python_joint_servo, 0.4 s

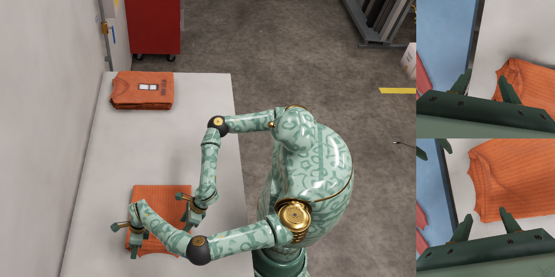R joints 91 -7 -106 88 -144 76 76, 442 151 123, 39 24 -89, 19 -97 -18, 60. L joints 92 31 -103 67 105 -92 -102, 607 282 122, 12 23 -97, 19 -96 -21, 60. Torso joints 349. Base. Camera 283 940 1563, 7 -66 -75, -99 -16 5
right.servo_j([1.581, -0.120, -1.858, 1.538, -2.512, 1.329, 1.329])
right.gripper.move(0.060)
left.servo_j([1.604, 0.535, -1.800, 1.174, 1.825, -1.609, -1.777])
left.gripper.move(0.060)
torso.move(0.349)
base.move(0.000, 0.000, 0.000)

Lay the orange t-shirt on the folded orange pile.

right.servo_j([1.582, -0.116, -1.857, 1.544, -2.514, 1.329, 1.331])
left.servo_j([1.605, 0.533, -1.800, 1.175, 1.826, -1.611, -1.773])
base.move(0.015, -0.050, -0.060)
